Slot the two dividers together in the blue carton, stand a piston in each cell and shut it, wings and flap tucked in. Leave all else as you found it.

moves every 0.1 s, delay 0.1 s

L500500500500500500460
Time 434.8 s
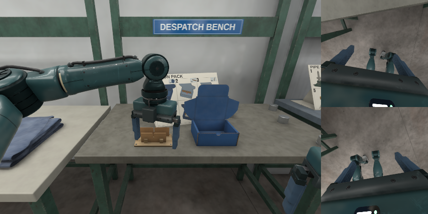C521 R573571293500600500593500463110e625526240 L496565345500600501593500463110e425521323 E522521

R498500500500501501500 L498500500500502500460
R493500500500502503500 L496500501500504500460
R487500500500505507500 L492499502500508500460
R480500500500507511500 L487499502500513500460
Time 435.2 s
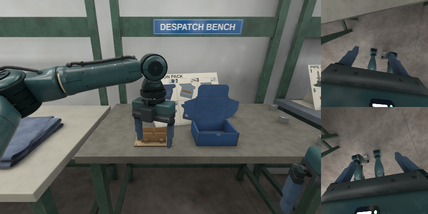C521 R571571293496600500592503461110e625526240 L495565345500600501591500459081e424522323 E522521

R478497500499509513500 L484499503500516500460
R478493499499509514500 L482499503500517500462
R481489497500510514500 L482499503500517500500
R484484495500510515460 L482499503500518500500
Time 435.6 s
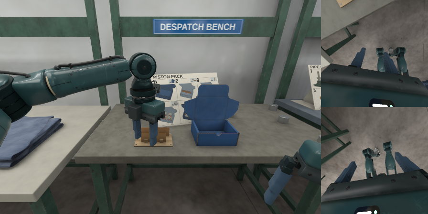C521 R562569293477597501583520449110e625528240 L488564346500600501579500438045e419524322 E522521

R487480494500510515460 L482499503500518500500
R488478493500509515460 L483500503500517500500
R489478493500509514460e505500484 L483499503500517500500e489502494
R489478494499510514460e504500484 L482499503500518500500e488501494
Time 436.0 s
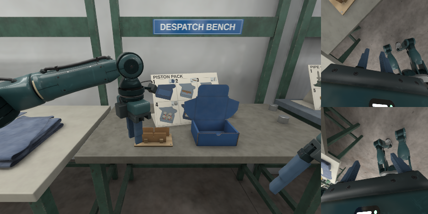C521 R556560290456590506568537437083e628530234 L480564348500600501559500419030e413527320 E522521

R489478494499510515460e504502484 L482499503500518500500
R489478494499509515460 L482499504500517500500
R489477494500509515500 L482499504500517500500
R489477495500510514500 L482499503500518501500
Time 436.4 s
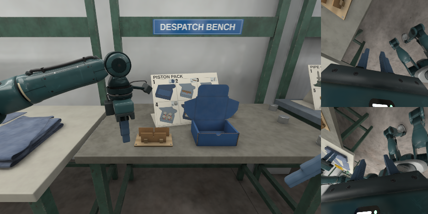C521 R551550288439578513548549428047e630531227 L472563349501600501535500406030e407528317 E522521

R490477495499510514500 L482499503500518501500
R490477495500509515500 L483499503500517500500
R490478495500509514500 L482499503500517500500
R491479494500509513500 L482499503500518500500
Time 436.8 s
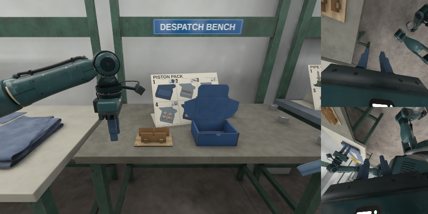C521 R547540285426563523525557422030e631533220 L464563351500600500509500400030e402530314 E522521

R493482496500508511500 L483499504500518500500
R495487497500505508500 L482499503500517500500
R497493498499502505500 L482499503500517500500
L482499503500518500500
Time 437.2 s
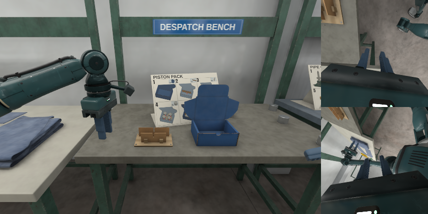C521 R544533284420552530509559420030e632534215 L456563352500600500482500402030e398533311 E522521

L483499503500517500500
L484499503500516500500e493500493
L487500503500514500500
L491499502500509500500
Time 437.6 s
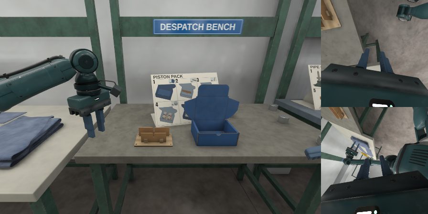C521 R544533284420552530508559420030e632534215 L449562353501600500458500409030e395534308 E522521

L495500501500505501500
L498500500
hold
L500500500
hold
B501499501
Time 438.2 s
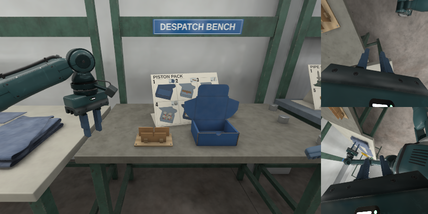C521 R544533284420552530508559420030e632534215 L447562354500600500452500412030e394534308 E522521

B504496503
B508493505
B511490508
R500500501 B515486511
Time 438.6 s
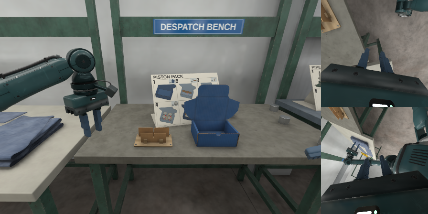C521 R544533284420552530508559420030e632534215 L447562354500600500452500412030e394534308 E522521

B519482514
B522480516
B526477518
B529474520
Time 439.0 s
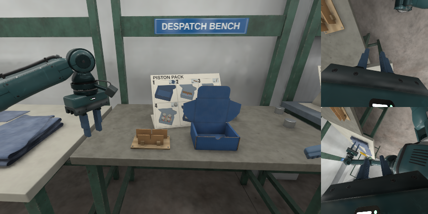C521 R544533284420552530508559420030e632534215 L447562354500600500452500412030e394534308 E522521

B531471523
B533470524
B535468525
B538466527
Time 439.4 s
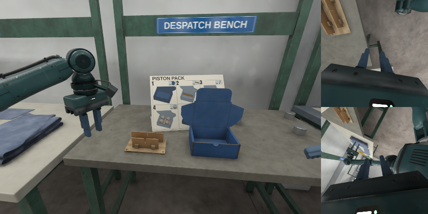C521 R544533284420552530508559420030e632534215 L447562354500600500452500412030e394534308 E522521

B540465529
B540464529
B541463529
B542463529
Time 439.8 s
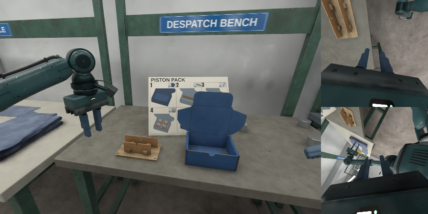C521 R544533284420552530508559420030e632534215 L447562354500600500452500412030e394534307 E522521

B542463530
B542463530
B541463530
B540464529
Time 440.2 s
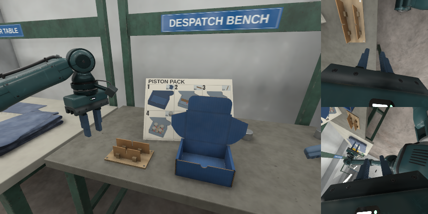C521 R544533284420552530508559420030e632534215 L447562354500600500452500412030e394534308 E522521

B538466527
B536468526
B534469524
B532471523
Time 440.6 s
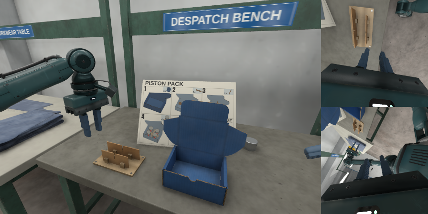C521 R544533284420552530508559420030e632534215 L447562354500600500452500412030e394534307 E522521

B530473522
B527476520
B524478517
B520481514
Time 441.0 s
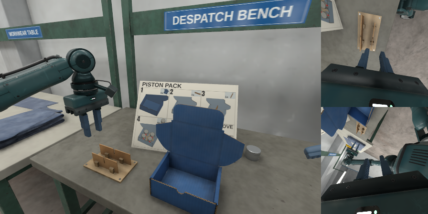C521 R544533284420552530508559420030e632534215 L447562354500600500452500412030e394534307 E522521

B516485512
B513488510
B510491507
B506495504
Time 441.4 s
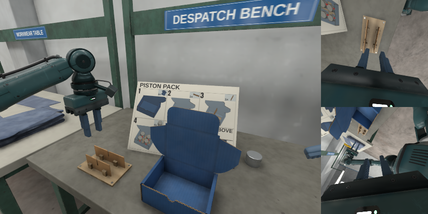C521 R544533284420552530508559420030e632534215 L447562354500600500452500412030e394534308 E522521

hold
hold
hold
hold
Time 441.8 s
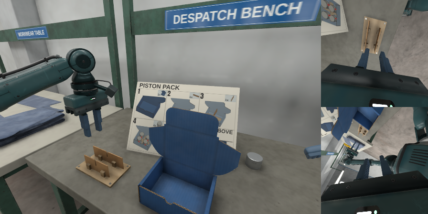C521 R544533284420552530508559420030e632534215 L447562354500600500452500412030e394534308 E522521

hold
hold
E490507
E465523
E434544
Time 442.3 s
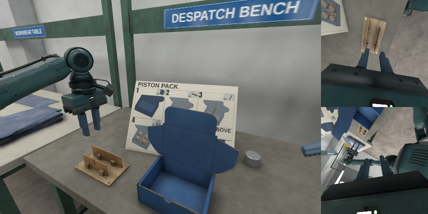C522 R542532285419552528510559420030e632534218 L444561353500600500454500411030e392534305 E520522

E410559
E405562
E422551
E452531
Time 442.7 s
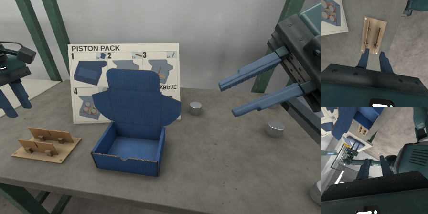C536 R520527297415552498538559428030e627529267 L404556326500600500488500401030e372529263 E500536

hold
hold
hold
hold
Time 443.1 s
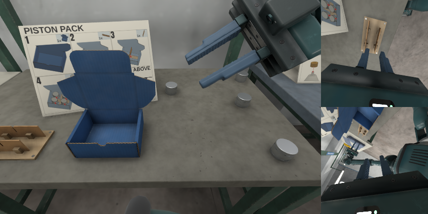C540 R512526300415552488546559433030e622527282 L393555314500600500500500400030e369527248 E493540

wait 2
L500506505
L500514510
L500522517
L499527521
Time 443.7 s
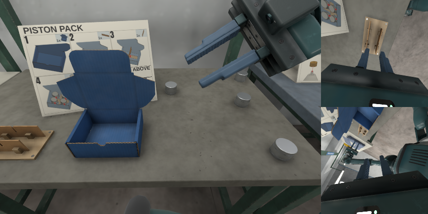C540 R512526300415552488546559433030e622527282 L393558316500600500500500400030e369528250 E493540

L499524519
L499517513
L500508506
L500502502
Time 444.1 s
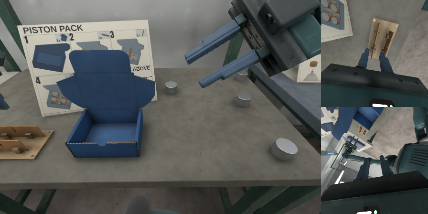C540 R512526300415552488546559433030e622527282 L393568324500600499500499400030e371530254 E493540

hold
L500500500
L500501500500500500490
L501507499
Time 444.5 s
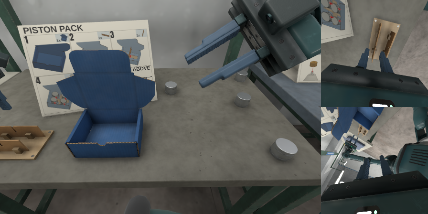C540 R512526300415552488546559433030e622527282 L393568325500600500500500400029e371530255 E493540

L501513498
L500520497500499500500
L500526498
L500526498
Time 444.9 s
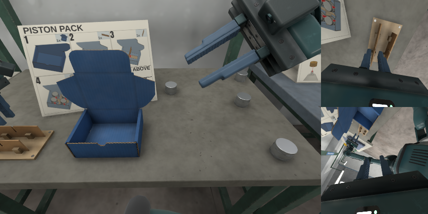C540 R512526300415552488546559433030e622527282 L393575324500600500501500400020e370532254 E493540

L501521499
L501515500
L500509500e500498499
L499504500e500496499
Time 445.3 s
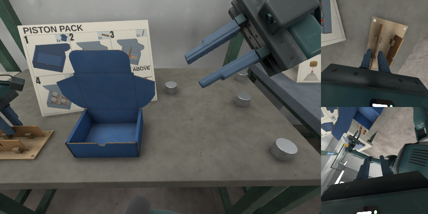C540 R512526300415552488546559433030e622527282 L393584324500600500501500400020e369535253 E493540

Le500500500
L500500500
L500500500500499500480
hold
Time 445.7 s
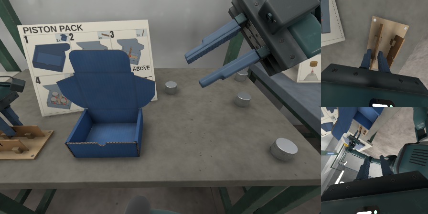C540 R512526300415552488546559433030e622527282 L393584324500600500501500400020e369534252 E493540

hold
hold
hold
hold
L500496500
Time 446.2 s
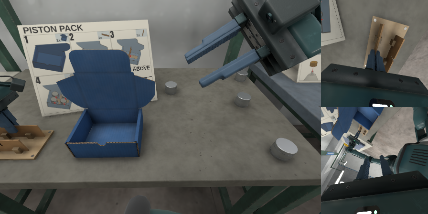C540 R512526300415552488546559433030e622527282 L393584324500600500502500400002e369534253 E493540

L500491500
L501482499
L502474497
L509469495500501500500
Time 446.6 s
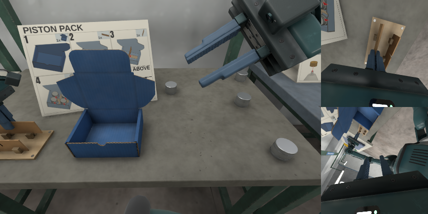C540 R512526300415552488546559433030e622527282 L393578323500600500502500400002e369533252 E493540

L518470492
L531477491
L542485492e505488509
L548492494
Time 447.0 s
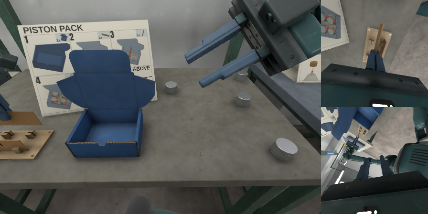C540 R512526300415552488546559433030e622527282 L404567320500600500501500400002e370530254 E493540

L550496496
L552499498
L551500499
L551500500
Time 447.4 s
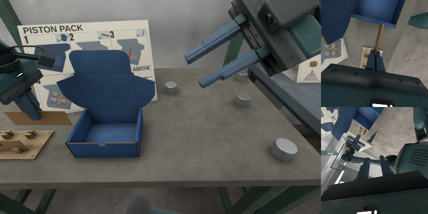C540 R512526300415552488546559433030e622527282 L426565318499600500501500400002e375526263 E493540

L551500500e522488528
L550500500e524487527
L547500500
L543500501
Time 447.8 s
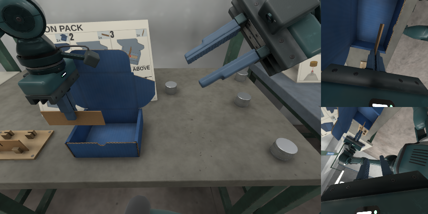C540 R512526300415552488546559433030e622527282 L448565318499600500501500400002e385521275 E493540

L536500503
L526500503
L517500502
L508500501
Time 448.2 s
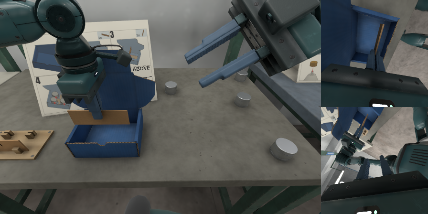C540 R512526300415552488546559433030e622527282 L462566319500600500501500400002e395519285 E493540

hold
hold
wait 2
L499503501
L499508503
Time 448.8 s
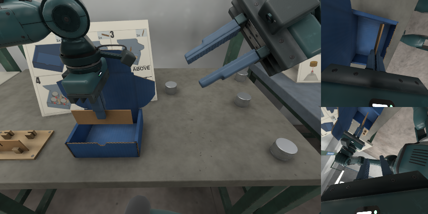C540 R512526300415552488546559433030e622527282 L463566319500600500501500400002e396519286 E493540

L499515506e500504502
L499520507e500505502
L499523506
L500525505
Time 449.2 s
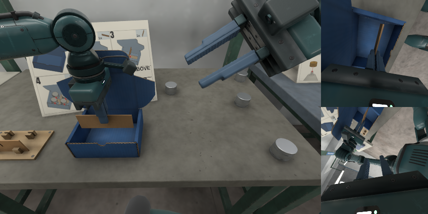C540 R512526300415552488546559433030e622527282 L463573322500600500501500400002e396520287 E493540

L500523504
L500521503
L500517502
L500512501
